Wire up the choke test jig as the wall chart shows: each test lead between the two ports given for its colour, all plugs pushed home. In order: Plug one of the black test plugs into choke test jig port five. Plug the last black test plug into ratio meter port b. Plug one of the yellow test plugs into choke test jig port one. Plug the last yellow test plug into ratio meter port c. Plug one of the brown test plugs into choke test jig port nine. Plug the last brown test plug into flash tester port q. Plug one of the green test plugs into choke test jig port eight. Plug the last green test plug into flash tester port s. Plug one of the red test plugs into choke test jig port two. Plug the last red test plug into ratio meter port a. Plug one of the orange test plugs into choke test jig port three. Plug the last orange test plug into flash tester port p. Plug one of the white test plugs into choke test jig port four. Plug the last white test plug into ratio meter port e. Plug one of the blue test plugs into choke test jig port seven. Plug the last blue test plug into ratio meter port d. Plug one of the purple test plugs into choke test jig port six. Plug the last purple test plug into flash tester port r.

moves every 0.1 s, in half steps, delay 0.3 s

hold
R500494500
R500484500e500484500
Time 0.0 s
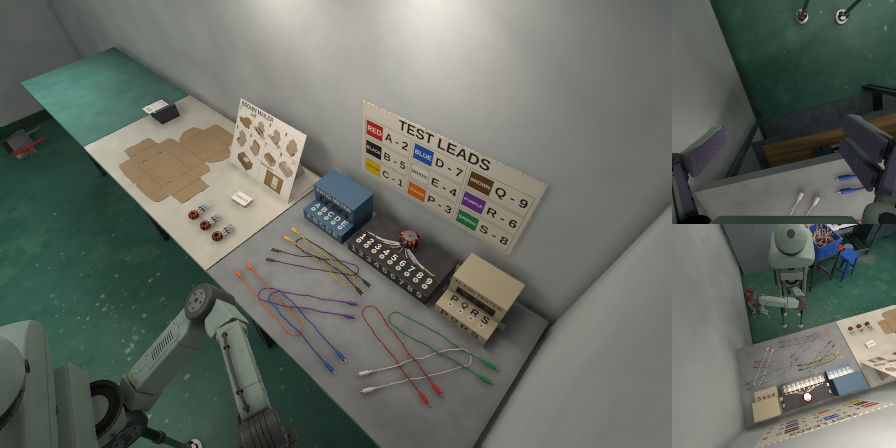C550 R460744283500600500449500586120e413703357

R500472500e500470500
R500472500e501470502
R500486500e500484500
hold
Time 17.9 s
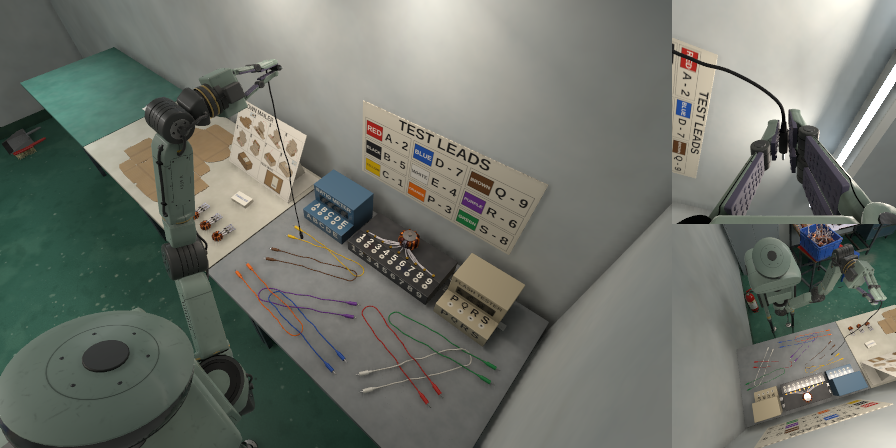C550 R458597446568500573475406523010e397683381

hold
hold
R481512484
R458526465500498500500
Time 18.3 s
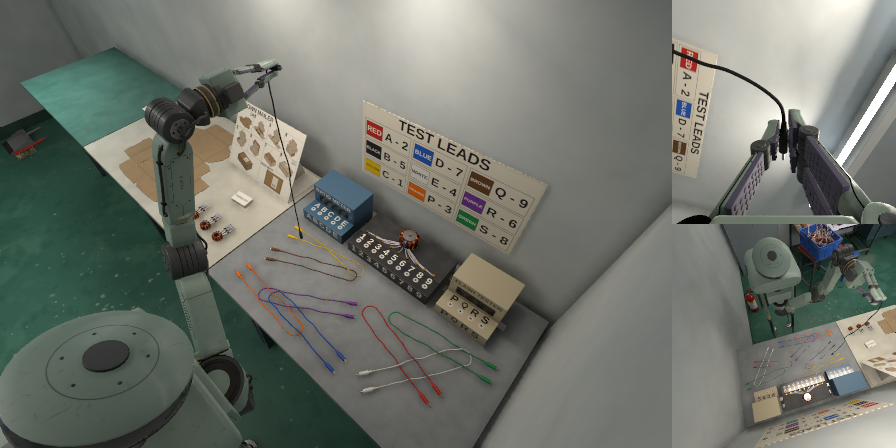C550 R458597446568500573475406523010e397683381

R432542447500492500500
R417554432498488501500e410554490
R413568422498484501500e405558482
R427576423499482503500e414560478
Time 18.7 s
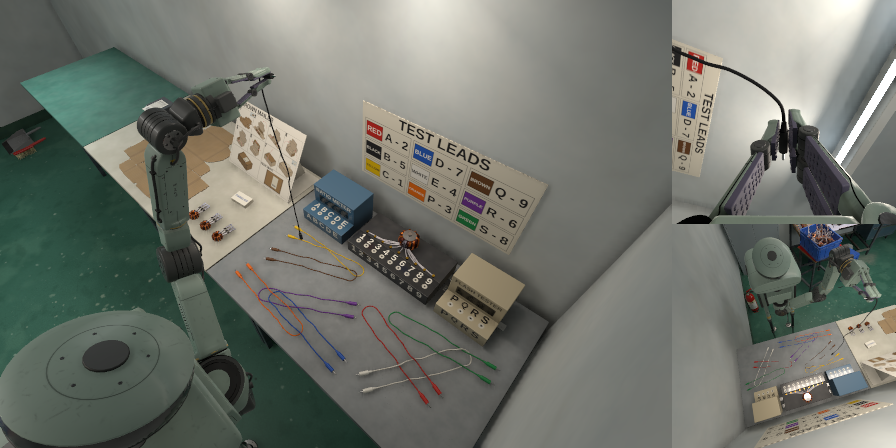C550 R452601441567499574474406522010e392687381

R464594435499480503500e431562482
R500608446496480501500e448558488
R544610465496478501500
R576602485497478503500
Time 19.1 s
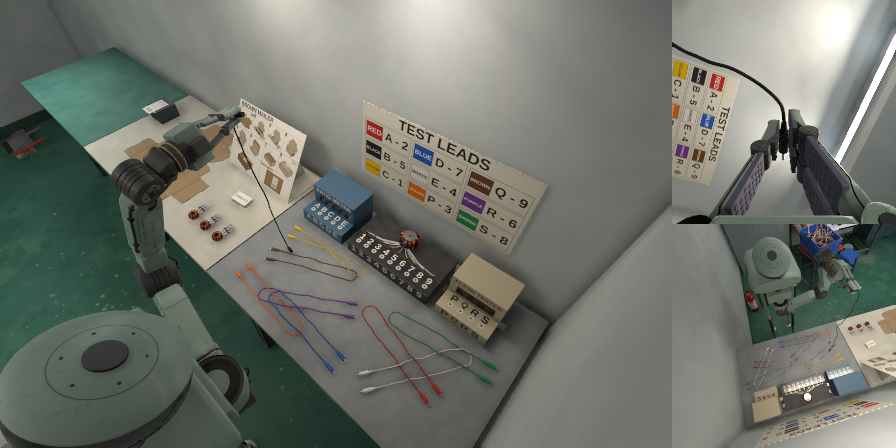C550 R436616425557498582471406518010e373700379

R594594499500480504500
R600590503501484508500
R605588504505486519500e530474512
R601584505511488532500e530462505
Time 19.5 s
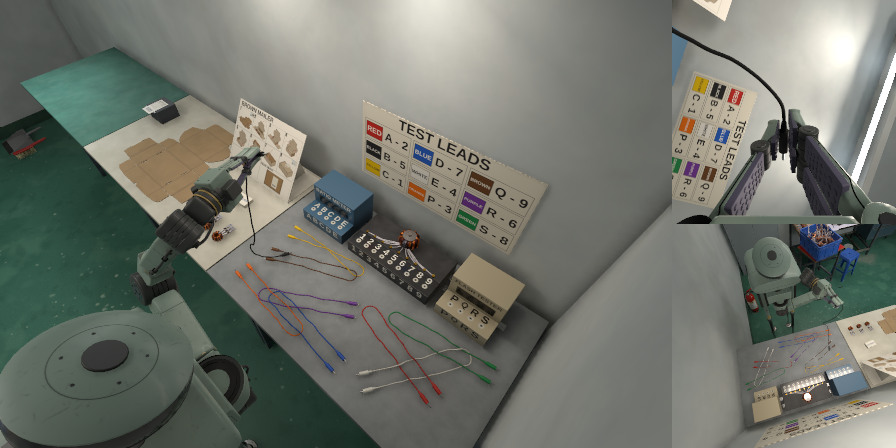C550 R446638419542500591470406514010e366709378

R601588505514492542500e534460504
R599590506516496547500e537462507
R593594506517502554500e547486522
R590598505519506559500e557514542
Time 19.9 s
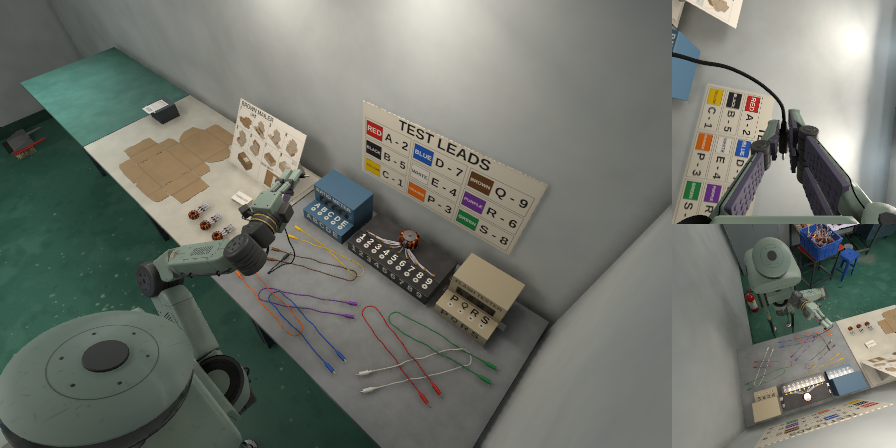C550 R469657420532500595485401505010e372705381

R589600508520510563500e552522540
R587602509522514562500e545522532
R582606506525516563500e534522525
R580610507528520564500e531528524
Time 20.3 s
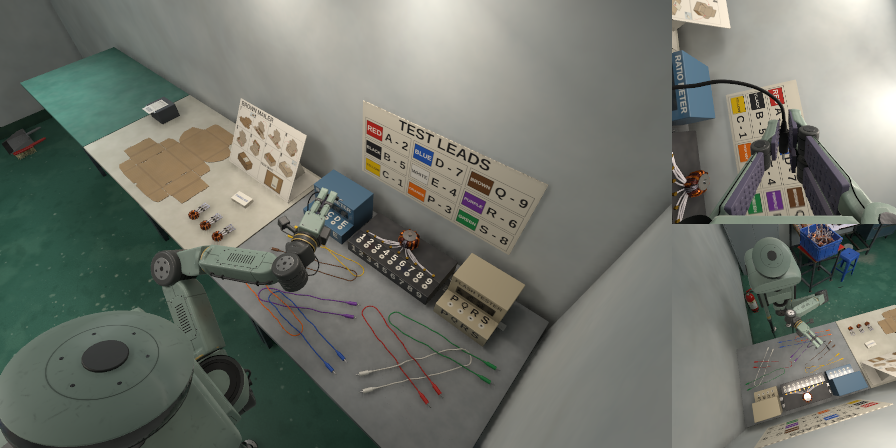C550 R489678421534500594526404491010e383701386

R577610510529522562500e526530522
R579612510531524561500e526514516
R576610509533524556500e530504512
R574608507531524552500e536532520
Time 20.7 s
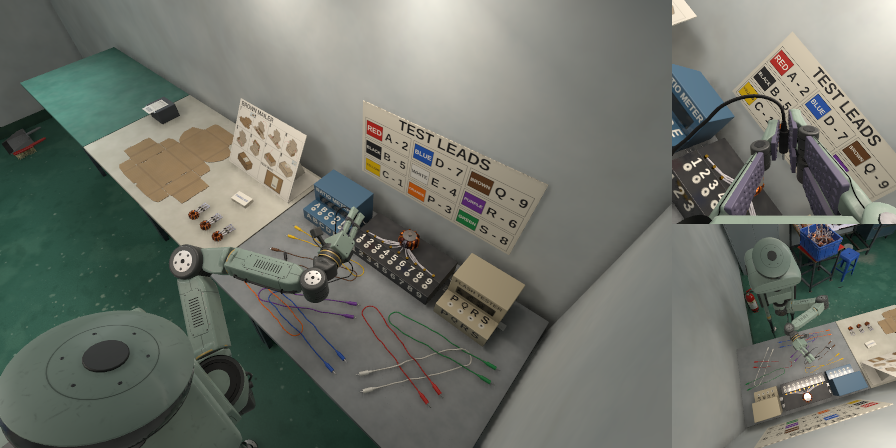C550 R506700423544500590564429469010e391706392

R572614508532522548500e536540525
R568618508529522542500
R553614505527518535500
R537604502521514526500
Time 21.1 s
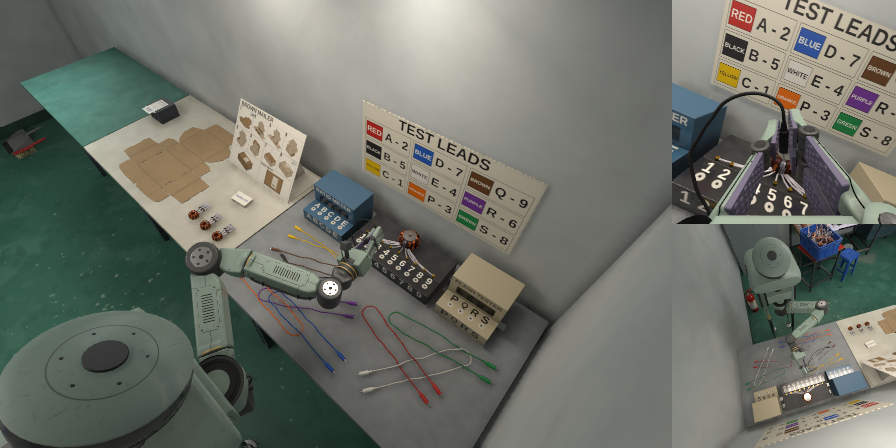C550 R523724425558501581577469445010e399710396

R518582502512510515500
R507558502505506507500
R500528500
hold
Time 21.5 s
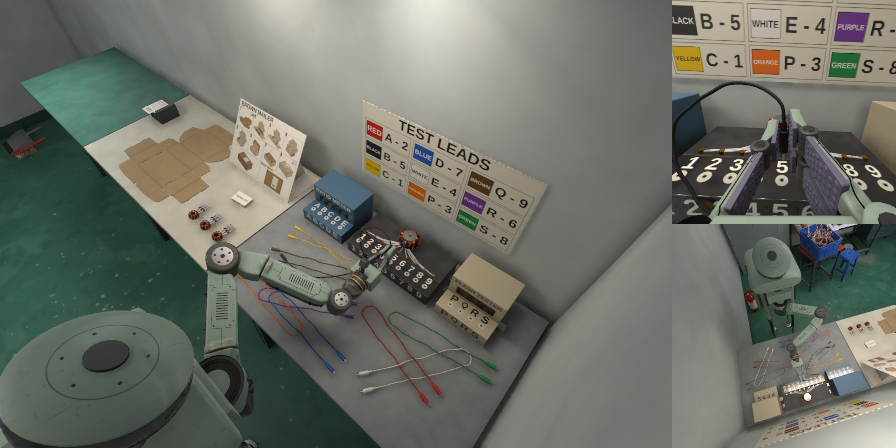C550 R533748426568501574574498432010e408717400

hold
R500500500
hold
hold
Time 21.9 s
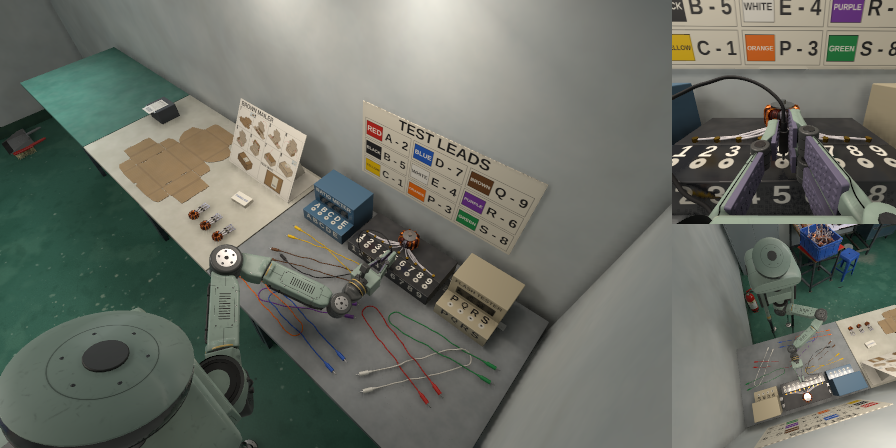C550 R533753426569501572572500431010e408722401

hold
hold
hold
hold
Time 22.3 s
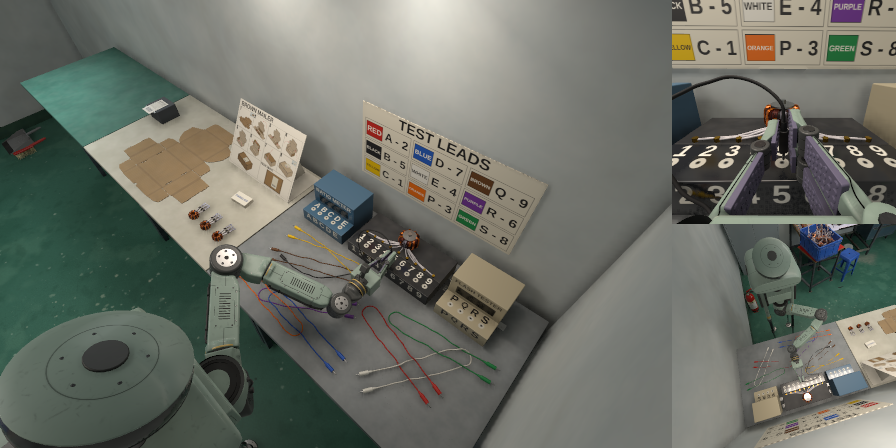C550 R533753426569501573573500431010e408722401

R501500502
R501502504
R501504504
R500506504
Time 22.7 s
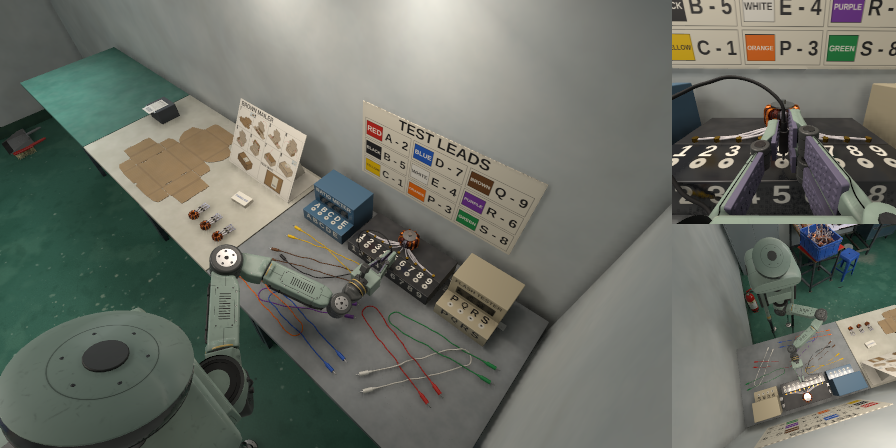C550 R533753426569501573573500431010e408722401

R499506503
R500508500
R499510498
R500510500
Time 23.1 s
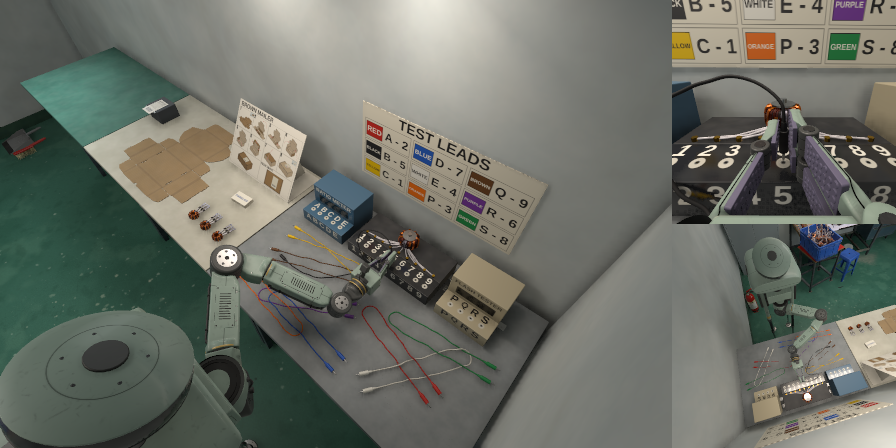C550 R533754426569501573573500431010e408722401

R500510500
R500514500
R500516500
R500518500
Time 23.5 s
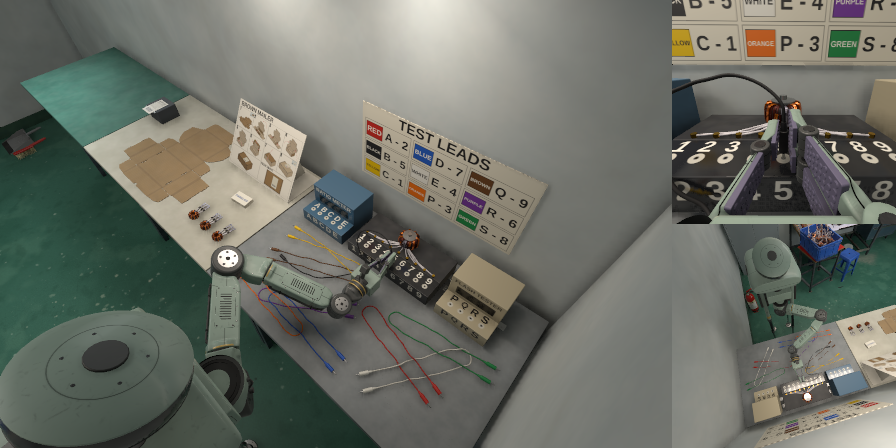C550 R533755426569501573573500431010e409724401

R500518500
R501520502
R501522502
R501524502
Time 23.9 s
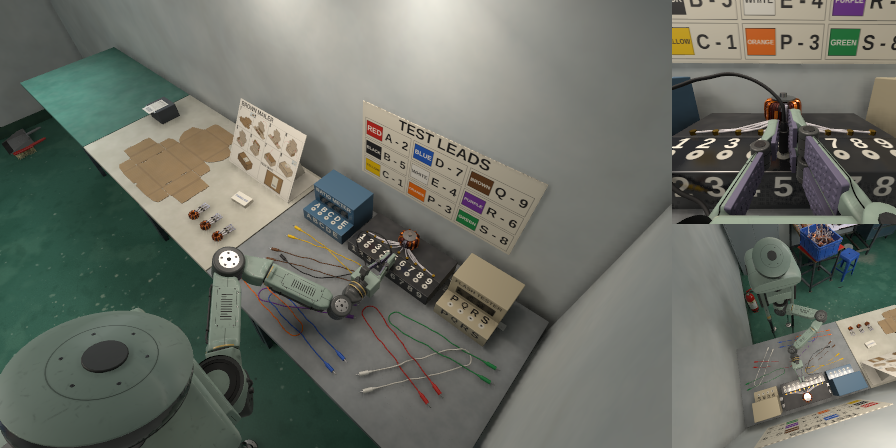C550 R533757426569499573573500431010e409726402

R500520500
R500518500
hold
hold
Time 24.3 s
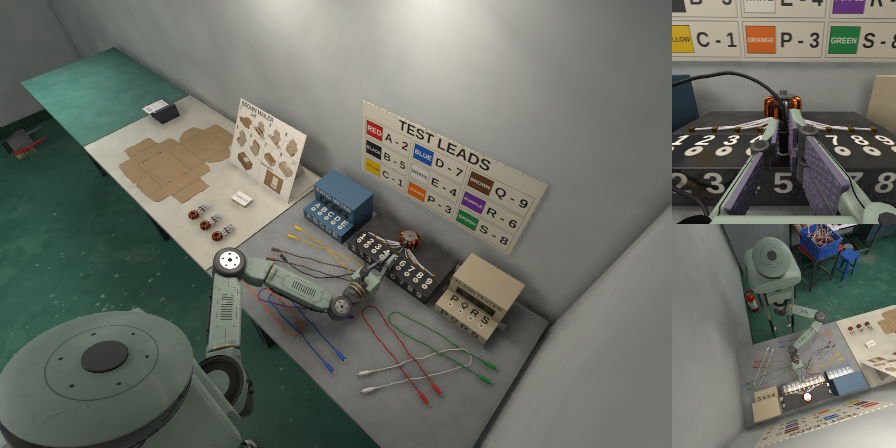C550 R533758426569499573573500431010e409727402

R501508502497500503510
R500500500497500503512
R500498500497500503500
hold
R500498500
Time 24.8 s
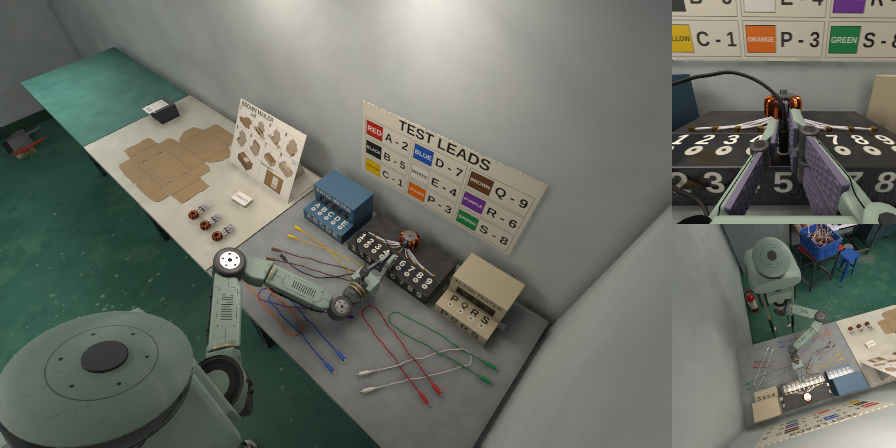C550 R533758426569499573573500431011e409727402

R497498497
R482494481
R463488461498498501500e478480494
R446478444490488508500e483454490
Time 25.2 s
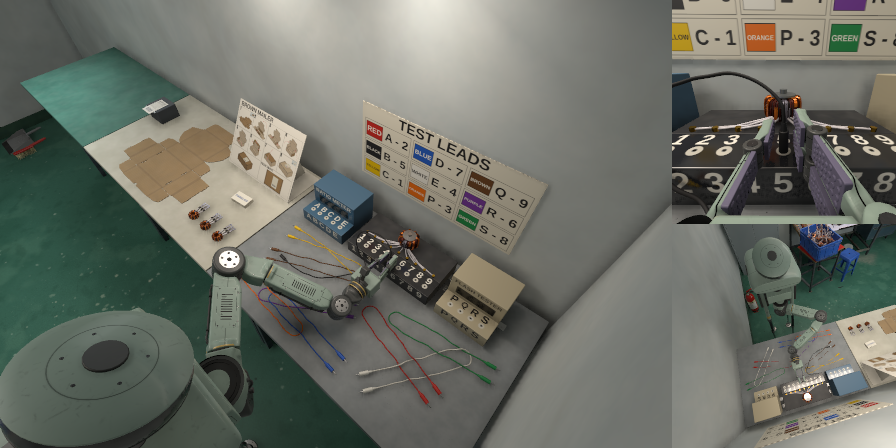C550 R533758426569501573573500431022e409726402

R435470433479478517500e489442487
R443474443465470527500e505478496
R455480457453464534514e526510507
R463484465442460533500e551508510
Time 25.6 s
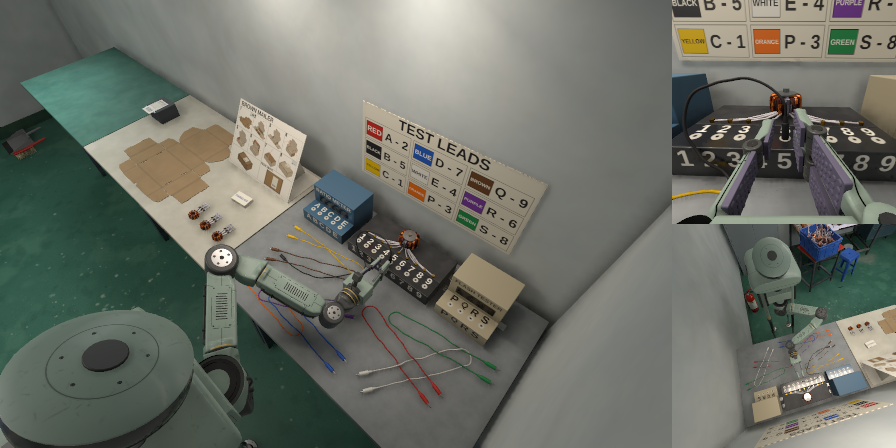C550 R524755417565508576576500435022e405721400

R467480466437458531500
R470470467432456529500e564448494
R474468472430456523500e548422481
R479460478430452514500e540436482
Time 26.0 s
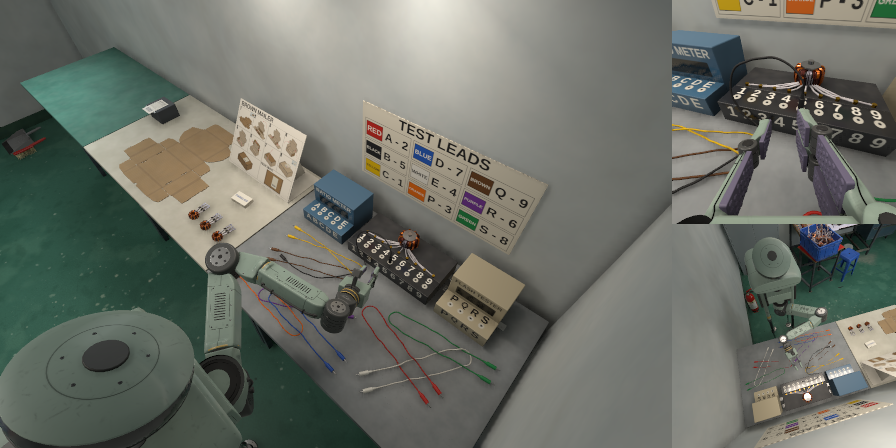C550 R515750408538548579590499457033e409719400

R483456483431450510500e536462488
R479462495432450503500e515470488
R469468508436446495500e491488495
R459476516444440490500e474512504
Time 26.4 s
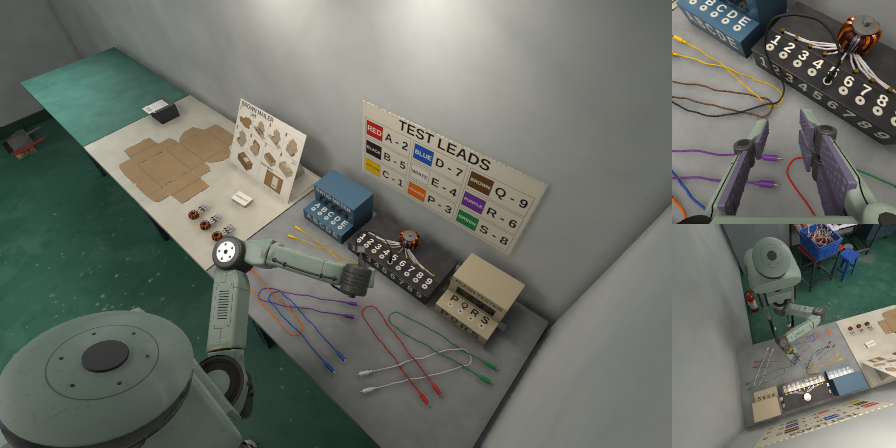C550 R509743403506585552600499490036e420707398

R451486524454434488500e457514504
R449494529472428489500e440486489
R445496535487420494500e436470480
R443498535497416499500e443474480
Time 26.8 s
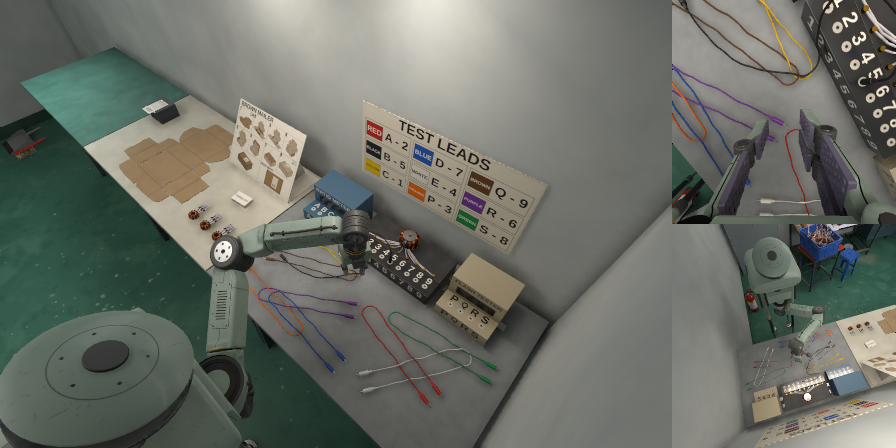C550 R502736405498600509595499532036e419704397

R443500535500416500500e450494487
R443500535500416500500
R443500535500416500500
R445500535501416502500e460482479
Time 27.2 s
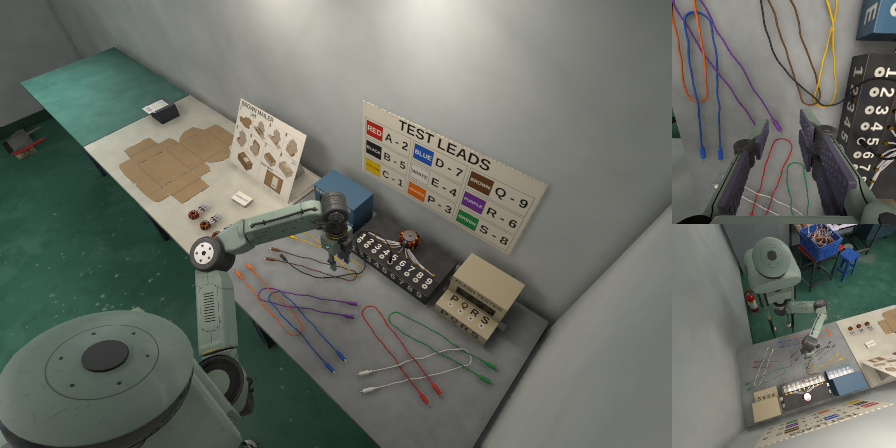C550 R490736412500600500561500580036e407701394

R447500534501418502500e463478476
R446500536500416500500e462478474
R445500535500416500500e464480475
R447500534500418500500e468504489
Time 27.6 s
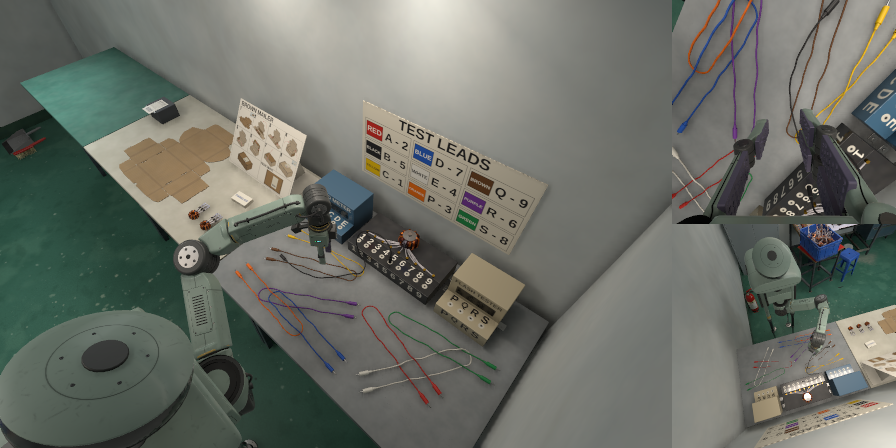C550 R478736419500600500503500600036e397699391

R445500535500416500500e469510493
R442500538500416500500e471500486
R441500536501416502500e474504489
R441500536501416502500e476512492
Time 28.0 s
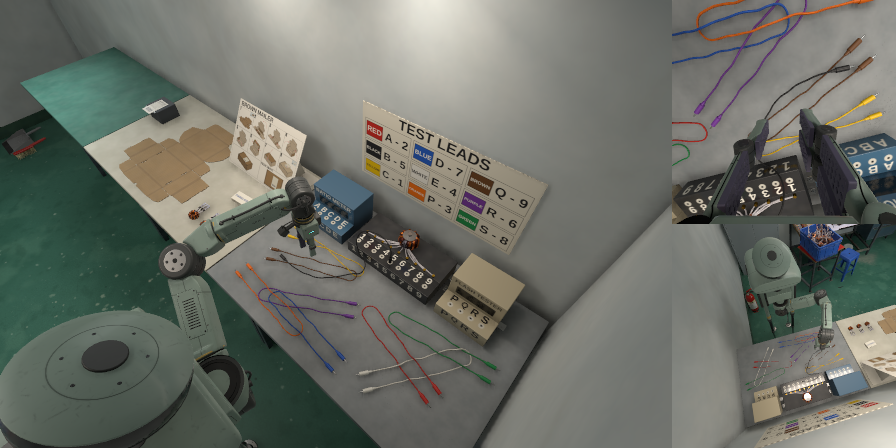C550 R466736426501600500444500583036e389697386

R440502539500416500500e477504490
R438506539500418500500e476514494
R437512538500418500500e475520497
R441534536500416500500e474518493
